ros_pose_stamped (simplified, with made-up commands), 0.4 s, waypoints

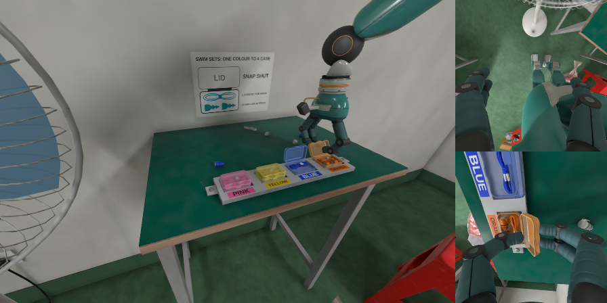R 265 -506 24, -10 3 -99, 88 -46 -10, 21, tips 0 -19 129, 12 18 130, -12 18 130. L 259 169 317, 0 0 -100, 0 -100 0, 126, tips 0 75 145, 12 -74 147, -12 -74 147. Base. Head -45 31. Camera 171 -64 246, 61 -61 -51, -71 -71 0
right_pose: {position: {x: 0.2652, y: -0.5059, z: 0.0242}, orientation: {x: -0.853, y: -0.519, z: 0.032, w: 0.039}}
right_gripper: {position: 0.0206}
right_thumb: {thumb_x: 0.0000, thumb_y: -0.0194, thumb_z: 0.1295}
right_index: {index_x: 0.0115, index_y: 0.0183, index_z: 0.1304}
right_middle: {middle_x: -0.0115, middle_y: 0.0183, middle_z: 0.1304}
left_pose: {position: {x: 0.2586, y: 0.1694, z: 0.3172}, orientation: {x: 1.000, y: 0.002, z: -0.002, w: 0.000}}
left_gripper: {position: 0.1261}
left_thumb: {thumb_x: 0.0000, thumb_y: 0.0751, thumb_z: 0.1454}
left_index: {index_x: 0.0115, index_y: -0.0741, index_z: 0.1465}
left_middle: {middle_x: -0.0115, middle_y: -0.0741, middle_z: 0.1465}
base: {forward: 0.0000, left: 0.0000, turn_left: 0.000}
head: {pan: -0.786, tilt: 0.540}

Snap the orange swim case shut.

right_pose: {position: {x: 0.2592, y: -0.5027, z: 0.0304}, orientation: {x: -0.852, y: -0.521, z: 0.033, w: 0.039}}
right_gripper: {position: 0.0210}
right_thumb: {thumb_x: 0.0000, thumb_y: -0.0196, thumb_z: 0.1296}
right_index: {index_x: 0.0115, index_y: 0.0184, index_z: 0.1308}
right_middle: {middle_x: -0.0115, middle_y: 0.0183, middle_z: 0.1308}
left_pose: {position: {x: 0.2591, y: 0.1690, z: 0.3173}, orientation: {x: 1.000, y: 0.000, z: 0.001, w: 0.000}}
base: {forward: -0.0001, left: 0.0000, turn_left: 0.000}
